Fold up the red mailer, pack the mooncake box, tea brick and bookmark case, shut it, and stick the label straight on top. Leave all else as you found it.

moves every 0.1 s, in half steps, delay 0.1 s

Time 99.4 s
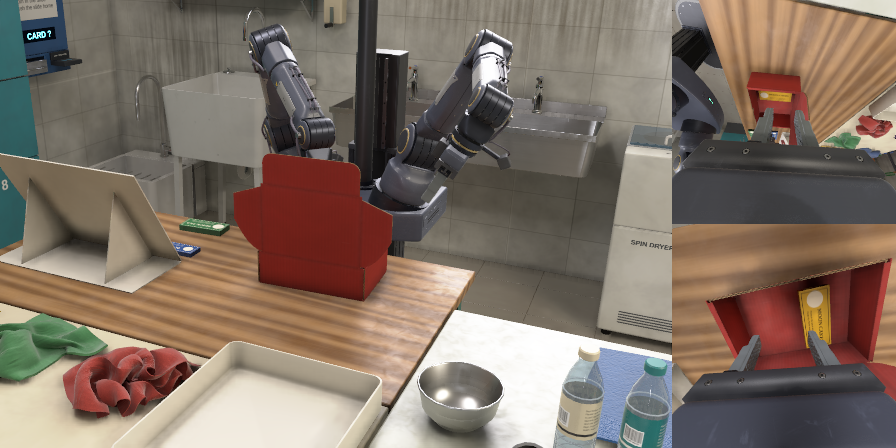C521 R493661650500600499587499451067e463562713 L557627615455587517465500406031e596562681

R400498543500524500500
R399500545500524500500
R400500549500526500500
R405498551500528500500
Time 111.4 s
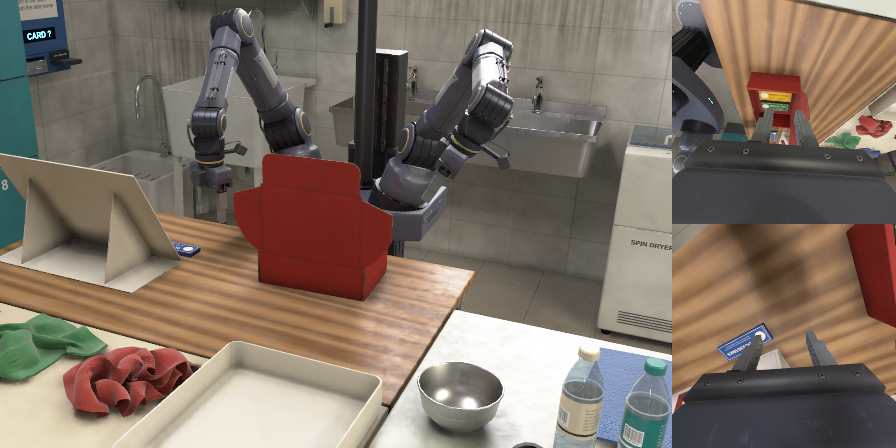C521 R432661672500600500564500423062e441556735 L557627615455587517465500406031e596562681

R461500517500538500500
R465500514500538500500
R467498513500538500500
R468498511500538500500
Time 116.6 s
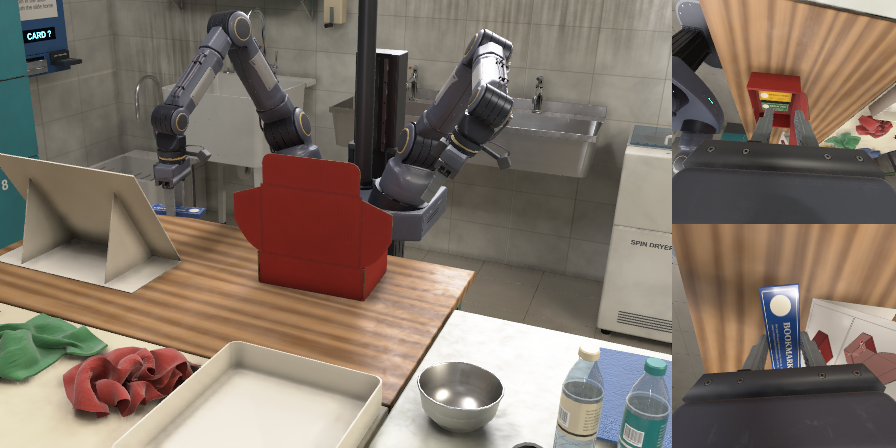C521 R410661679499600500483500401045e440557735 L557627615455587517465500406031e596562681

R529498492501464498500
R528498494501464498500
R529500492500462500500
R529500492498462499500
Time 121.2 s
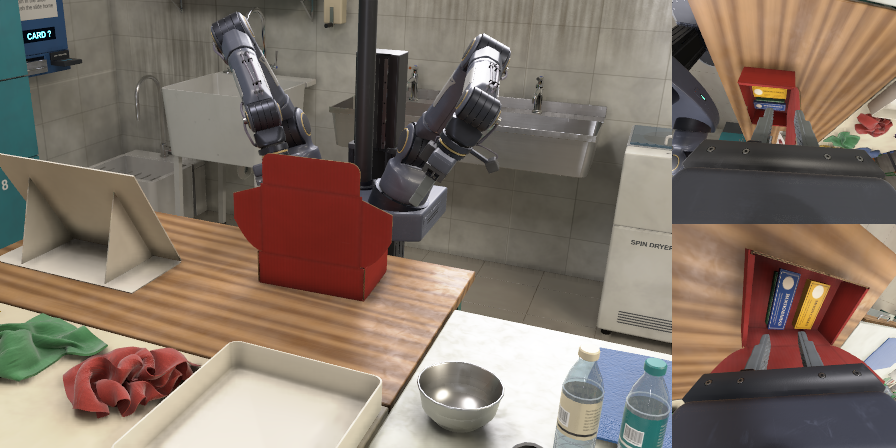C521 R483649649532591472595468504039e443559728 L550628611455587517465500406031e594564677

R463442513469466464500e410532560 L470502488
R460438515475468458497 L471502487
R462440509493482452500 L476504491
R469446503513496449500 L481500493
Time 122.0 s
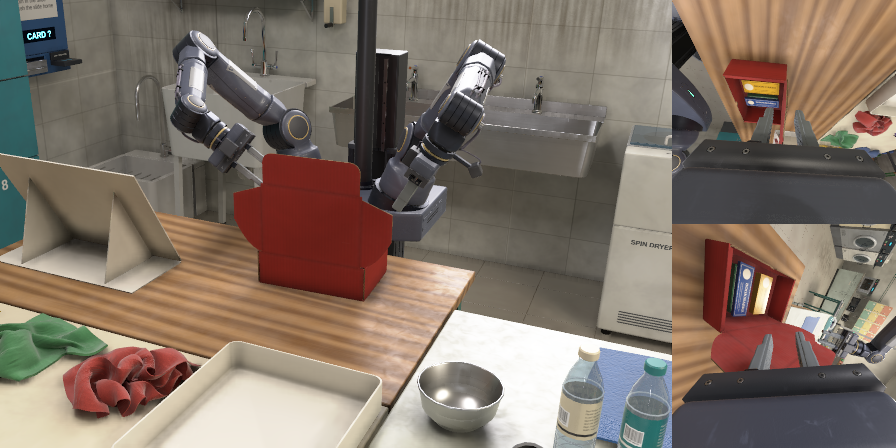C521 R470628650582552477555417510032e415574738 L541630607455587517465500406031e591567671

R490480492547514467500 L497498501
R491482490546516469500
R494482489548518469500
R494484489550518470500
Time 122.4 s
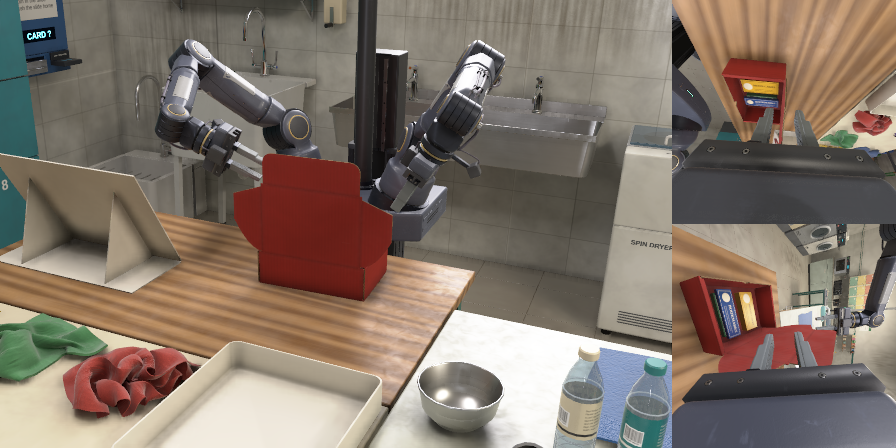C521 R467624648591539483534409474029e414578733 L541630606455587517465500406031e590567671

R494486487550516470500
R492486486549516472500 L499498502
R492486486549518472500
R494484487549518472500
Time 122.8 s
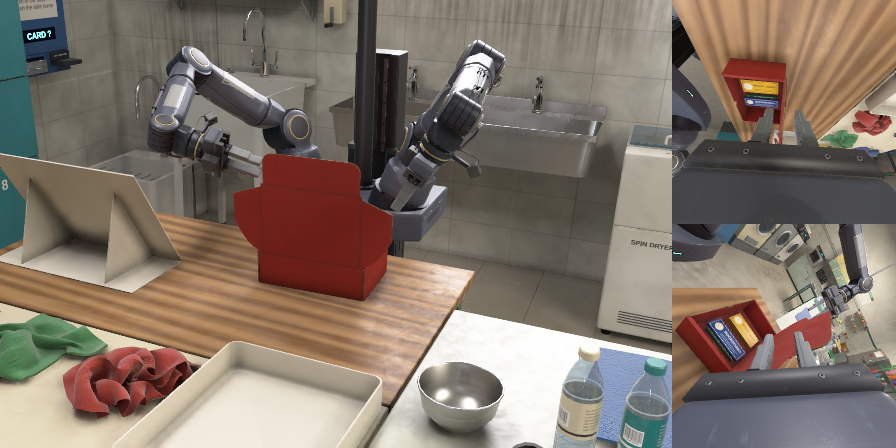C521 R466621645595525483510421440029e413581729 L541629606455587517465500406031e590567671

R494486487549516472500
R493486484549516472500
R493486484549518472500
R491486484549518472500
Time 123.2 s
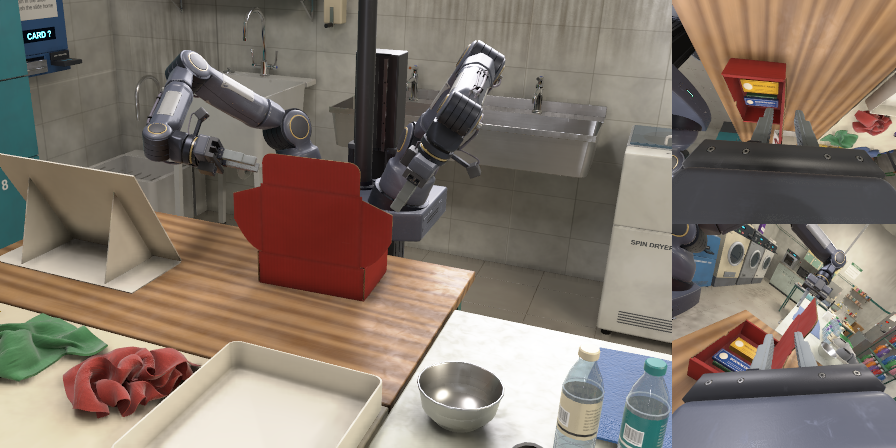C521 R465618641597513478488448415029e413583727 L541629606455587517465500406031e590567671

R491488486549518472500
R491488484549516472500
R491488484549516472500
R493488484544516474500
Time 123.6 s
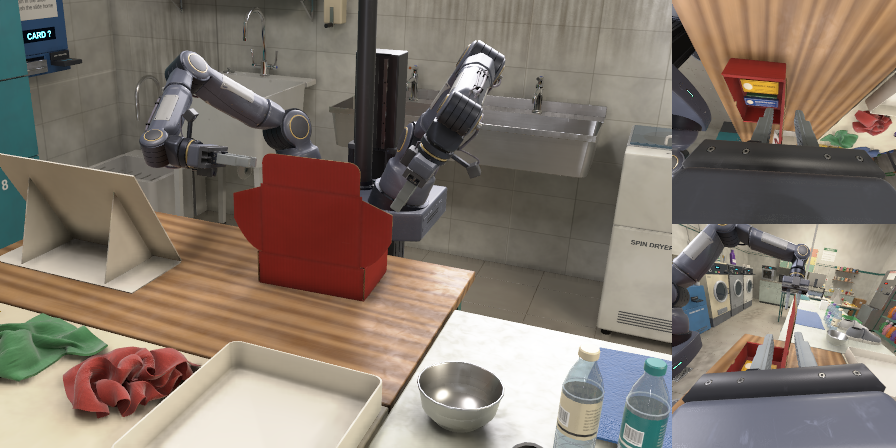C521 R463616637595502469470486406029e413583727 L541629606455587517465500406031e590567671

R495492492529512486500
R498496499510504495500
hold
hold
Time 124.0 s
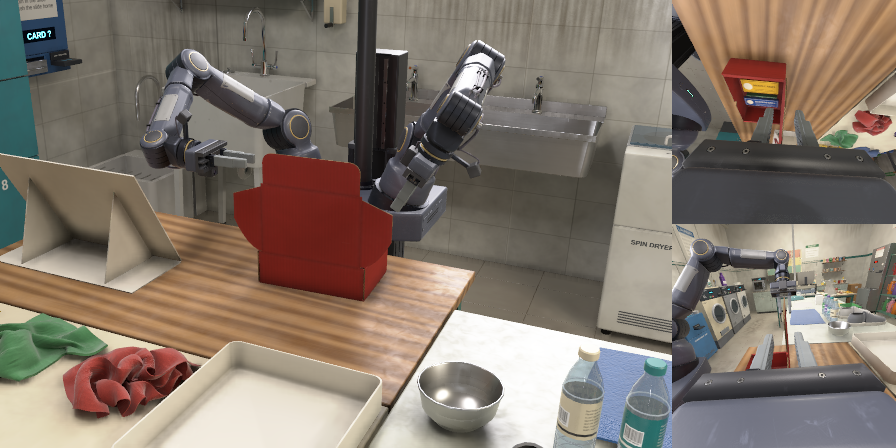C521 R462615636594500465465500406029e413583728 L541629606455587517465500406031e590567671

hold
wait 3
R519498495 L492518505498500499497
R537498487500500500497 L479538509498500499496
R549498485 L474548511
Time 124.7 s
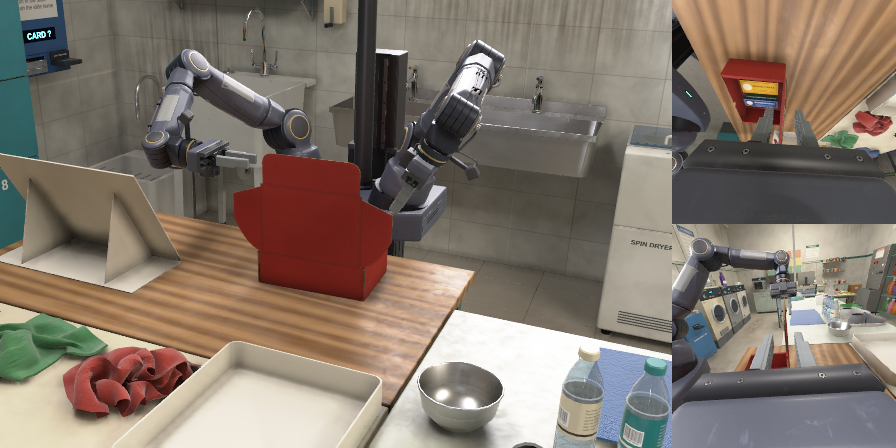C521 R466615634594500465465500406029e414583726 L539633607455588517465500406031e590567670

R543500484 L477544510
R527500491 L486526508
hold
hold
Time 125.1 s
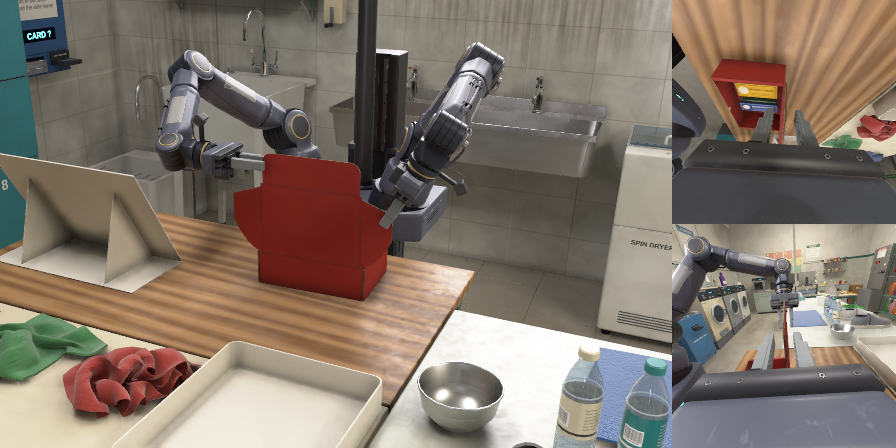C521 R472615632594500465465500406026e416583724 L536640608455588517465500406028e590568669

R499498504500500500487 L499498502500500500487
hold
hold
L501498503
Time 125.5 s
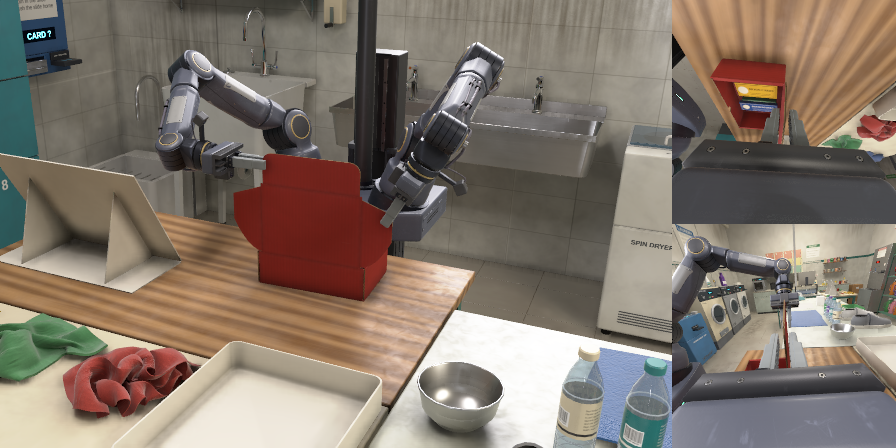C521 R471615632594500465465500406013e416583724 L535640608455588517465500406014e590568669

R501498503500500500487 L501498503500500500487
hold
hold
hold
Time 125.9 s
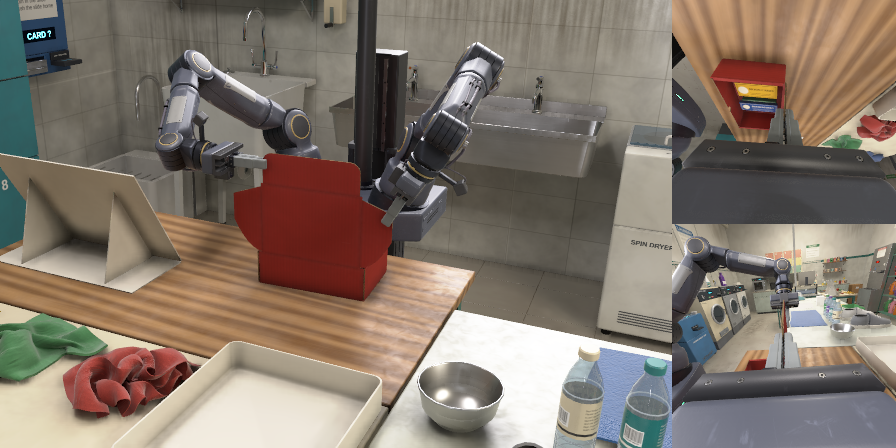C521 R471615632594500465465500406002e416582724 L536640608455588517465500406002e590568669

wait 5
R503498503
hold
hold
R506500513475500510500e489508506
R510502523450500519500
R511506528440498522500
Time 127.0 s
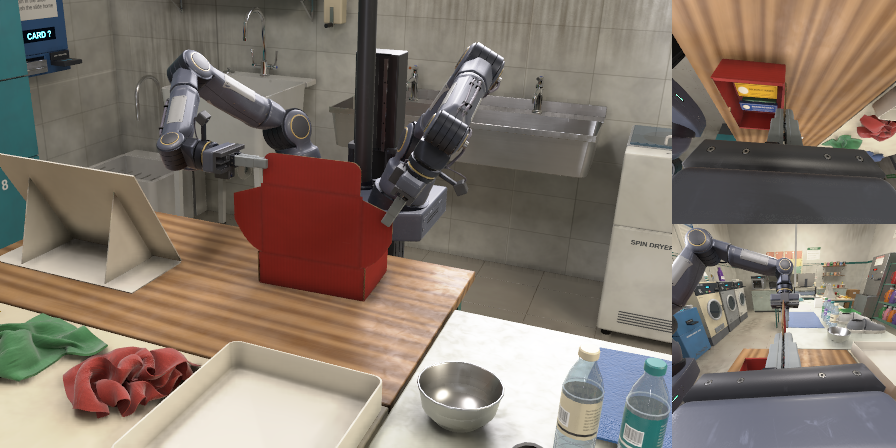C521 R472615634593500464465482408002e414583727 L536640608455588517465500406002e590568669

R511508526437498523500
R510512523437498523500
R510514523437498523500
R508518523437498523500
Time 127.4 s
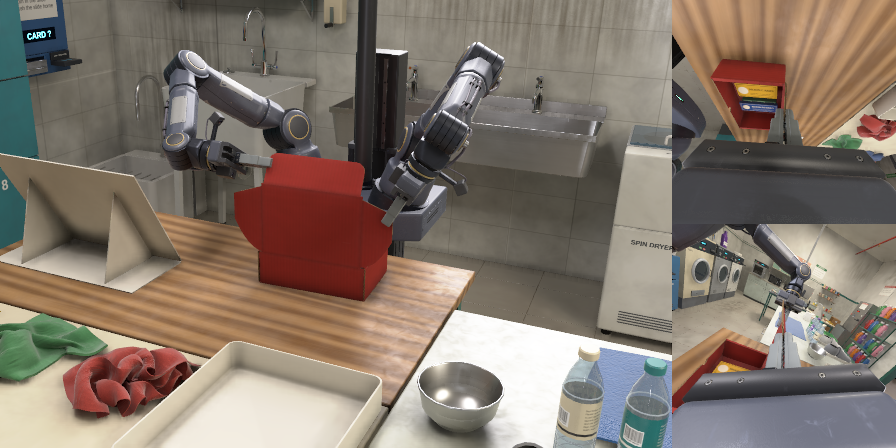C521 R474617639593500464471440425002e411584731 L536640608455588517465499406002e590568669

R509520521435498524500
R506522517437498525500
R505524515439498524500
R505526510439498524500
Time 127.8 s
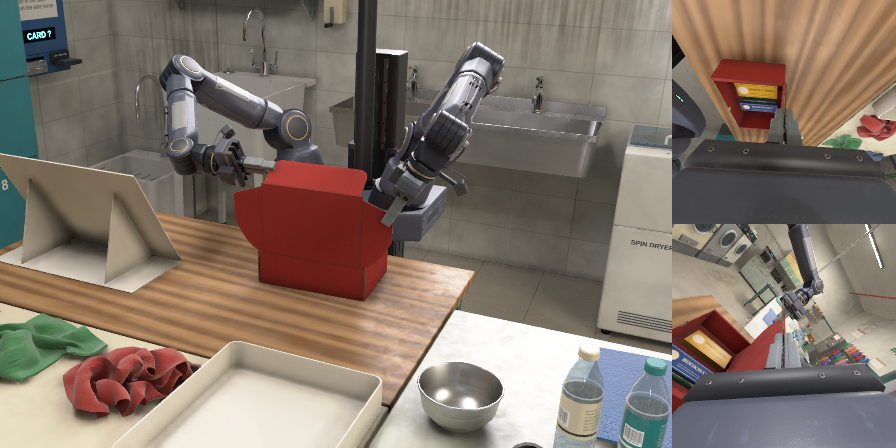C521 R475622642593500464484410460002e407588733 L536640608455588517465500406002e590568669

R503526510437498525500
R503528508437498525500
R502528505439498524500
R500526500439498524500
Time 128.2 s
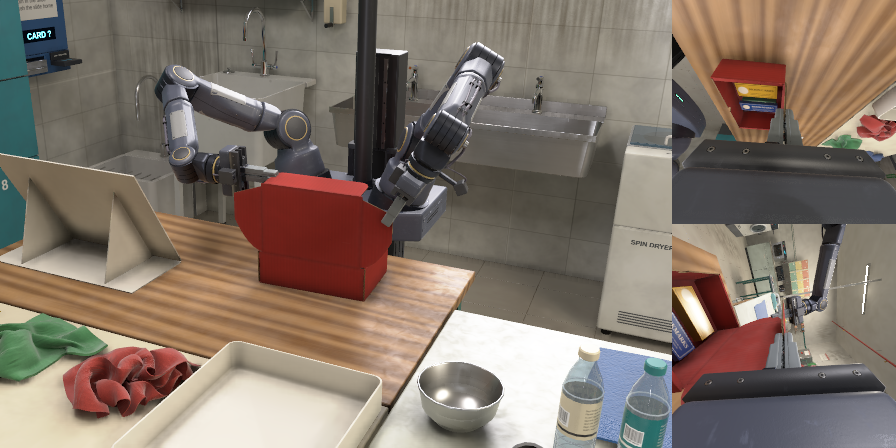C521 R476627643593499464501400504002e403595734 L536640608455588517465500406002e590568669

R499526497439498526500
R498526493439498524500
R497526492437498525500
R497524490439500524500
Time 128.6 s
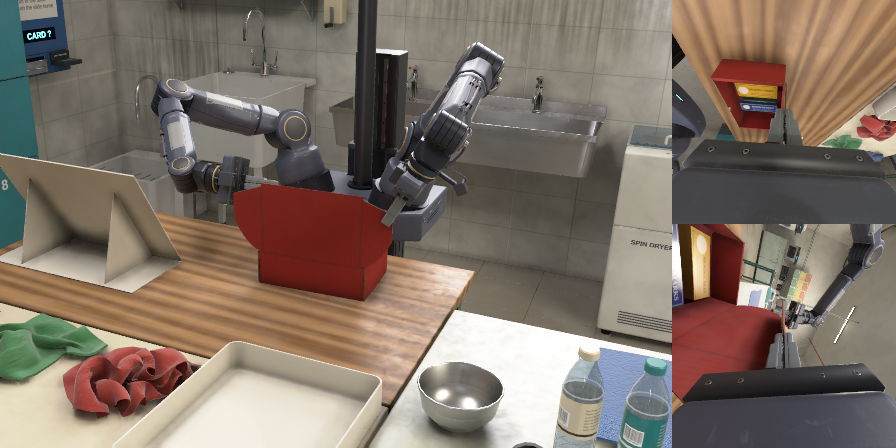C521 R475633642594499465517413546002e400604732 L536640608455588517465500406002e590568669

R496522488439500524500
R495520485439500524500
R495516485446500522500
R501504498487500506500
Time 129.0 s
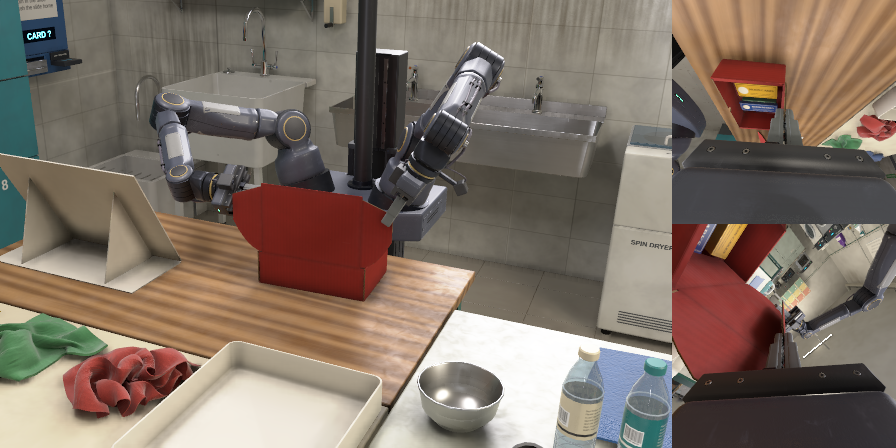C521 R474637638594500465529443577002e398613731 L536640608455588517465500406002e590568669

R505492510530500490500
R508484518550500481500
R508482518557500479500
R507480516557498479500
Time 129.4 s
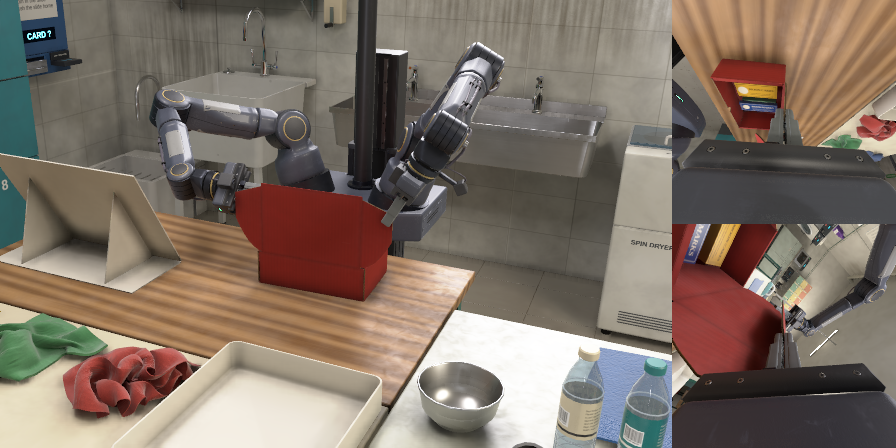C521 R475634641593500464522421558002e399607732 L536640608455588516465500406002e590568669

R506478513555498479500
R505476510557498479500
R505476510557498479500
R503476508557498479500
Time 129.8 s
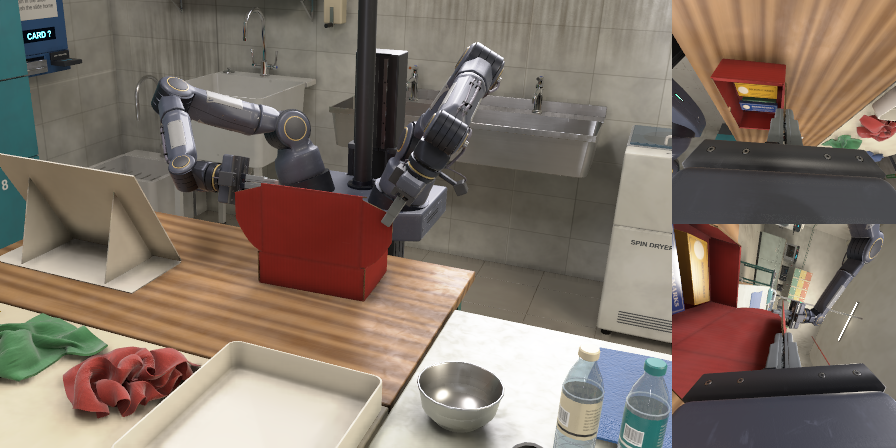C521 R476630643593500464507402521002e402599733 L536640608455588517465500406002e590568669

R504478506550498481511
R502486505532498489500
R503494503512498496500
hold
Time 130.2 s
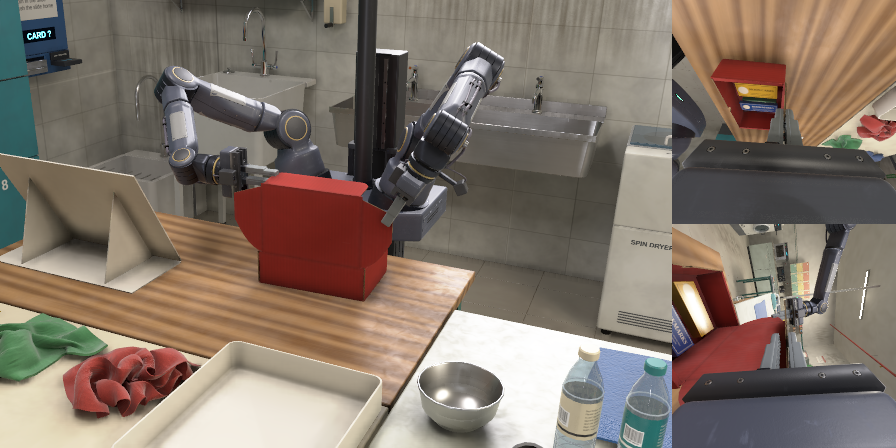C521 R476627643594500465499400497013e404594733 L536640608455588517465500406002e590568669

R501498503500500500513
hold
hold
R499498502
hold
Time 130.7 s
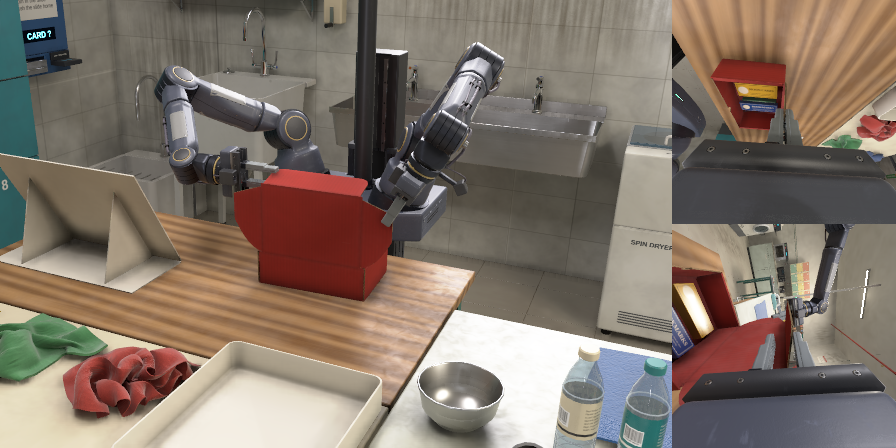C521 R476627643594500465498400496026e404594733 L536640608455588517465500406002e590568669

hold
hold
R467494513506498502500
R437488523510496506500
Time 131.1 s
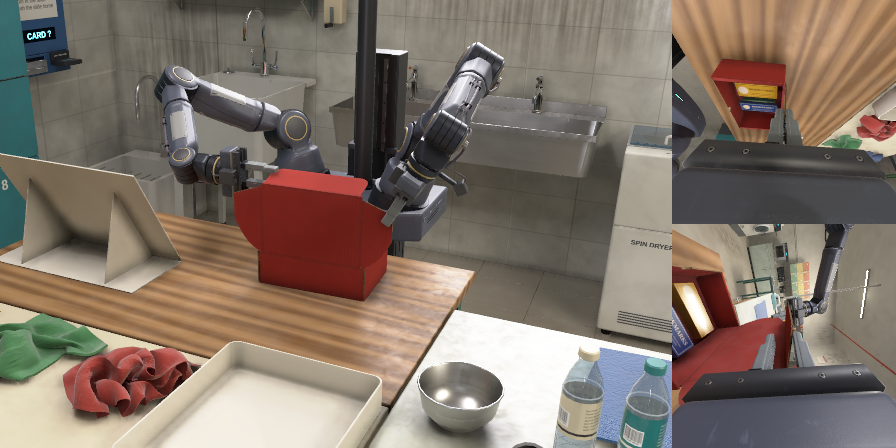C521 R474626644594501465499400495026e404593734 L536640608455588517465500406002e590568669

R438486521502492518500
R461490513486486531500
R477492504476484540500
R480492501470482544503
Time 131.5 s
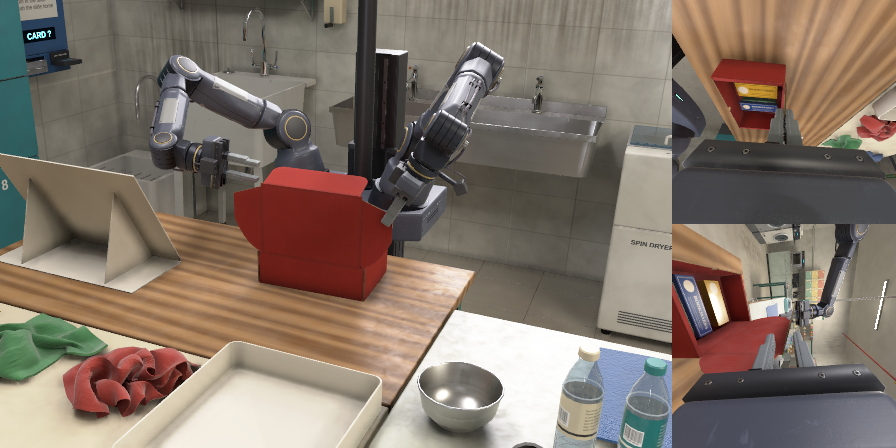C521 R464624647594517472518402502026e407586736 L536640608455588517465500406002e590568669

R483492500467482545500
R484492498467482545500
R484494498467482545500
R484494498467480545500
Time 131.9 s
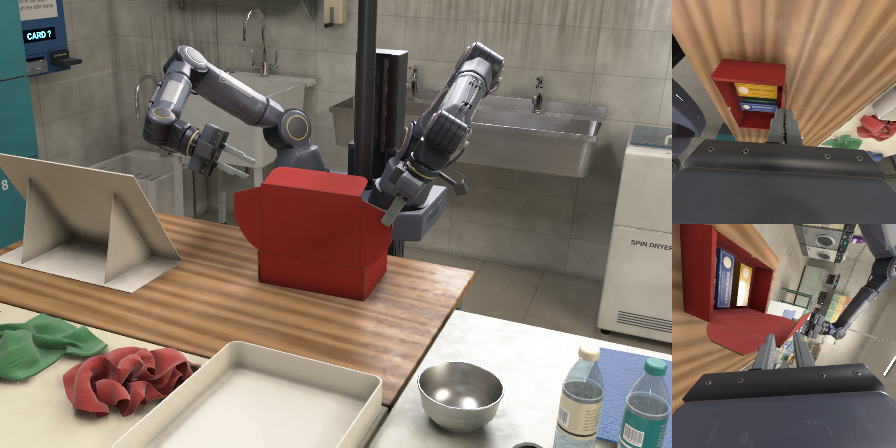C521 R460623646588541477547416528029e411580736 L536640608455588517465500406002e590568669

R484496496467478545500
R482498495468476543500
R482500495469474542500
R482502495470474540500
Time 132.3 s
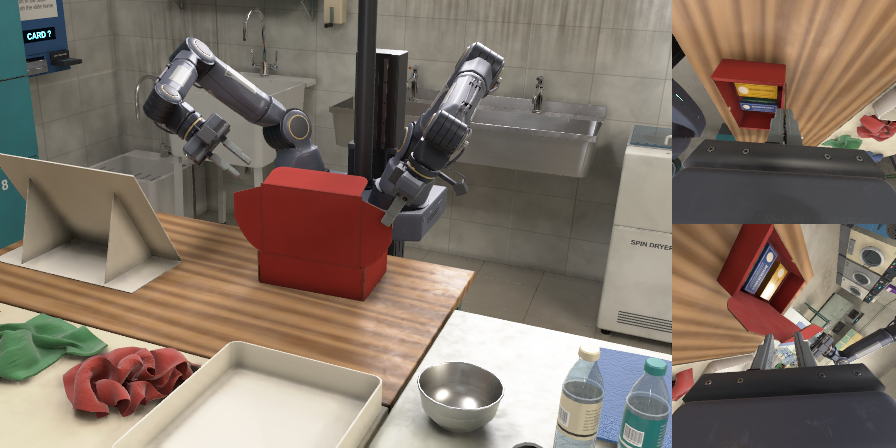C521 R456623645576562479562443554029e416575735 L536640608455588517465500406002e590568669

R483506494470470540500
R483508494471466540500
R483512494475464537500
R483516494476460536500
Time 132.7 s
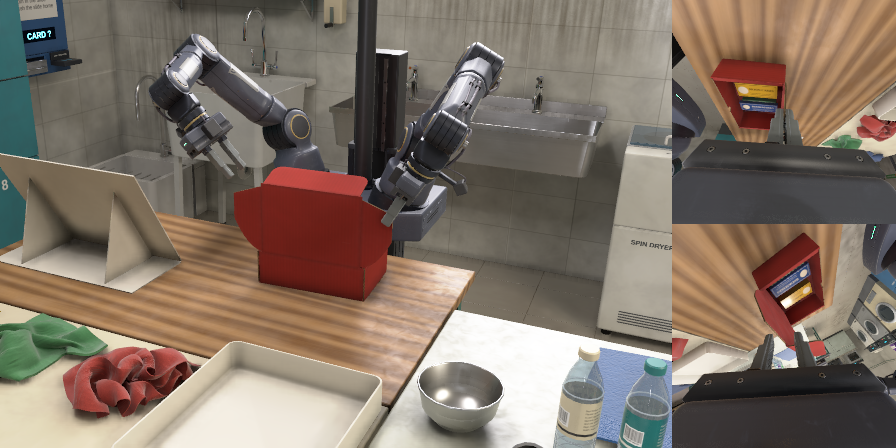C521 R453625643560577481557474578029e419573732 L536640608455588517465500406002e590568669

R486520492477460532500
R488524491480462531500
R500534489484472524500
R513542490490484513497
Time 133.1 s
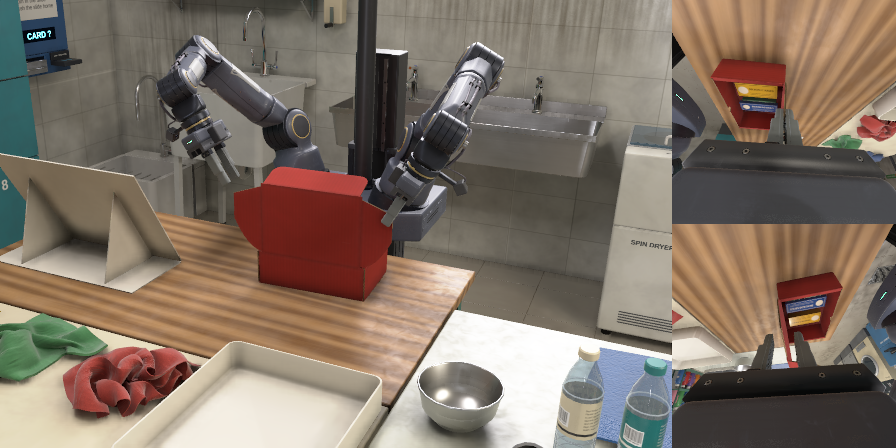C521 R451630640548586483538497593029e420574729 L536640608455588517465500406002e590568669

R523548492495494507500
R524546494499500502484
R516532498500500500500
R506510500
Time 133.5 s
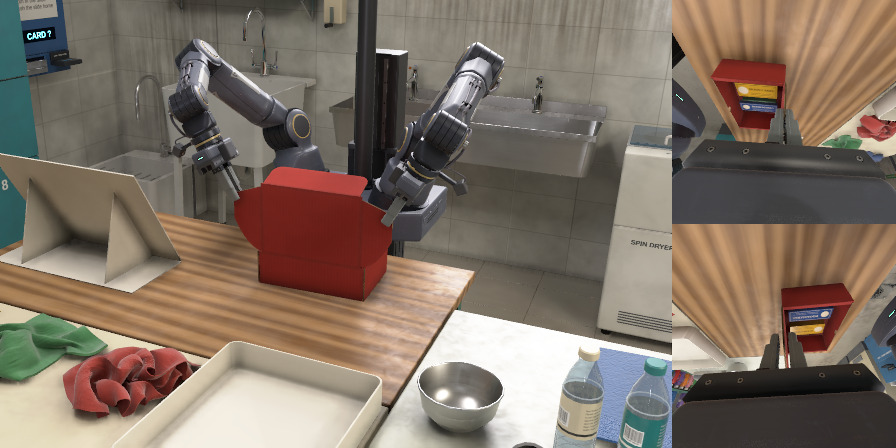C521 R455639639546587483535500594013e420576726 L536640608455588517465500406002e590568669

hold
R501498503500500500487
hold
hold
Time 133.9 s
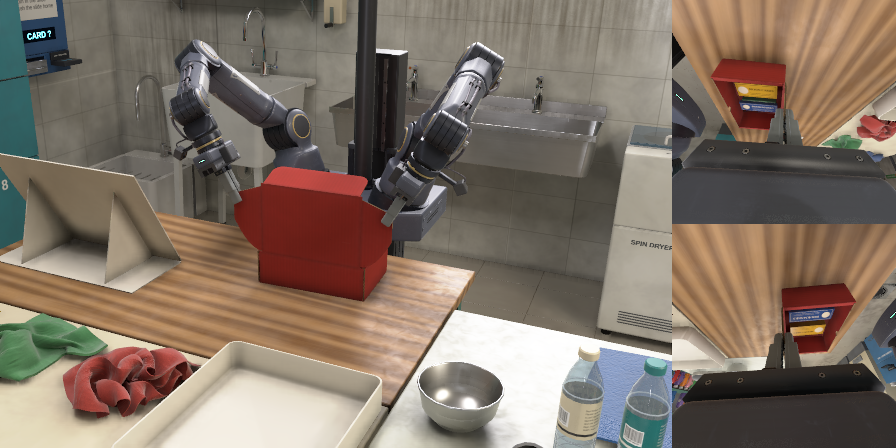C521 R455639639546587483535500594002e420576726 L536640608455588517465500406002e590568669

hold
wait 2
R508498514500528500500e502480529 L502498516500472500500
R514498525500556500500 L506498528500444500500
R522498532500570500500 L505498538499430502500
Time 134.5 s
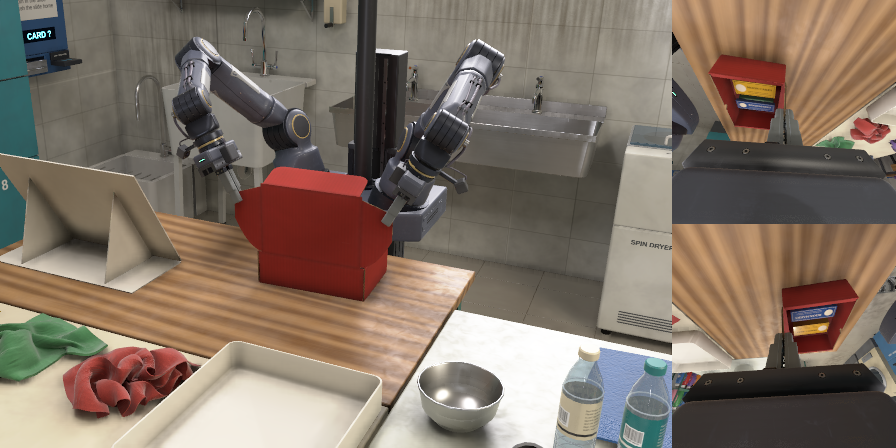C521 R456639641542587474552500585002e421571732 L536640611452588507484500401002e591563676

R524498526502570501500 L499498536500430500500
R527498523502572501500 L493498534500430500500
R529498520502570501500 L489498534500430500500
R530498516502568501500 L485498533500432500500
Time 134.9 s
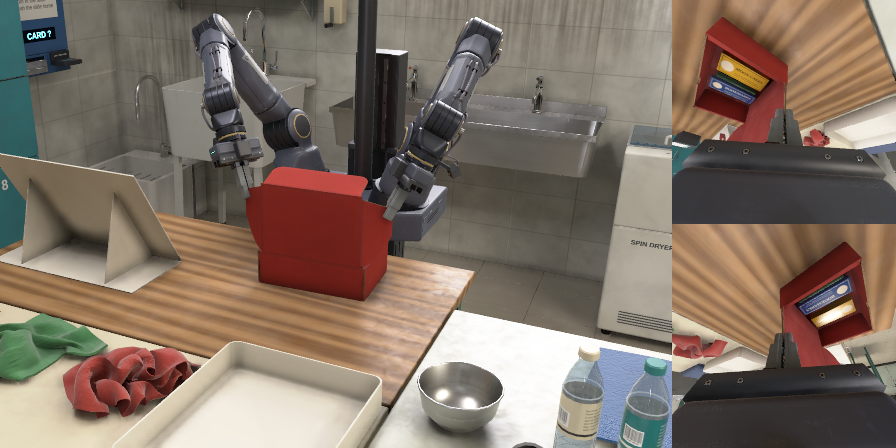C521 R461639646524587457587500549002e432559742 L536640617455587483534499406002e592554692

R532500512502570501500 L483498532500432500500
R531500508502566501500 L481500527502436501500
R530500505502562501500 L478500524502438501500
R530500501502562501500 L477500521500438500500e476488517
